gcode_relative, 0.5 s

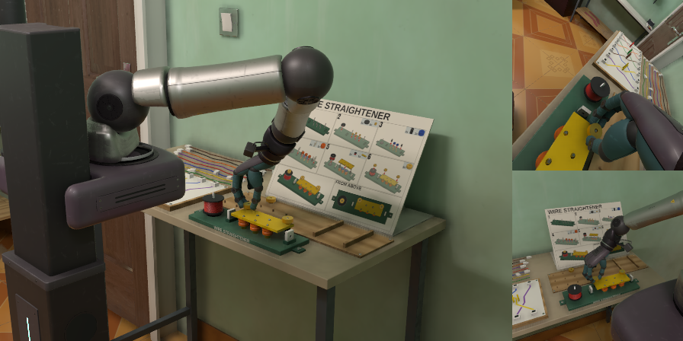R 461 67 54, 0 -2 -100, -5 100 -2, 18, tips 16 30 124, 24 62 125, 6 64 125, -10 43 56, -22 42 51. Base. Camera -634 -1068 632, 67 68 -30, 71 -70 0

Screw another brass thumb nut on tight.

G91 G1 X-1.1 Y2.7 Z-1.3 A0.1 B0.2 C-43.1 S2.4
M100 (index) -0.2 1.2 1.2
M100 (middle) 0.2 1.1 1.0
